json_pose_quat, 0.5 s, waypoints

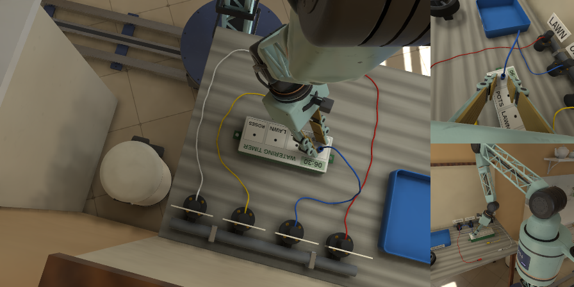R 313 -523 76, 48 -22 -85, -42 -91 0, 32. Base. Camera 114 -778 1036, -5 19 -98, 97 25 0
{"arm": {"position": [0.313, -0.523, 0.076], "rotation": [0.060, 0.939, -0.207, 0.269], "gripper": 0.032}, "base": [0.000, 0.000, 0.000]}

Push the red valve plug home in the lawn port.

{"arm": {"position": [0.294, -0.504, 0.107], "rotation": [0.041, 0.954, -0.196, 0.223], "gripper": 0.034}}
